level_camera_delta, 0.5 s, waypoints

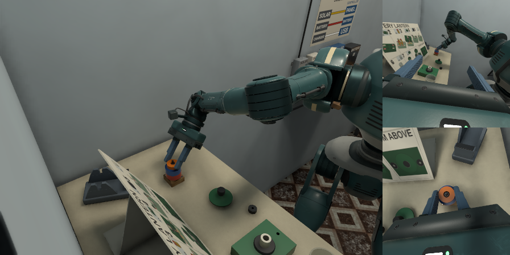R -61 530 615, -46 75 -47, -72 0 69, 37. L 385 335 218, -67 7 73, 73 -7 68, 110. Base. Camera 607, 0 55 84, 100 1 0

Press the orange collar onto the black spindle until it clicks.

R500501501501500499515 L500499500 B500500500
